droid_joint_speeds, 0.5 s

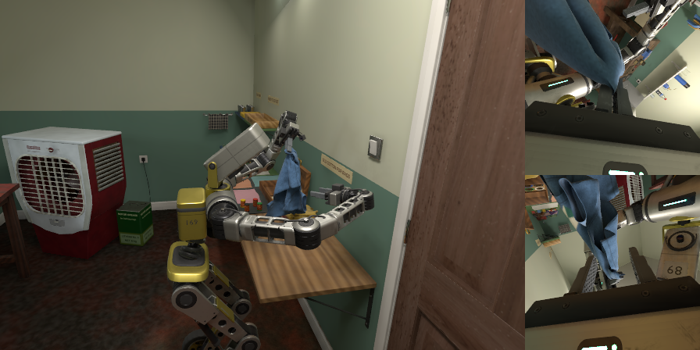R joints 97 37 -85 66 -5 96 99, 440 -96 1108, -56 82 -13, -83 -56 0, 51. L joints 100 27 -37 83 -51 99 -85, 351 57 1247, -22 -79 -57, 28 -61 75, 4. Torso joints 303. Base. Camera -29 -1246 1570, 19 93 -31, 98 -19 3

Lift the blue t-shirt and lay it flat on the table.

[-0.01, -0.27, 0.02, -0.24, 0.04, 0.28, -0.02, 0.51, -0.02, -0.03, 0.04, 0.04, 0.11, 0.04, -0.02, 1.00, 0.000, 0.000, 0.000, 0.000]
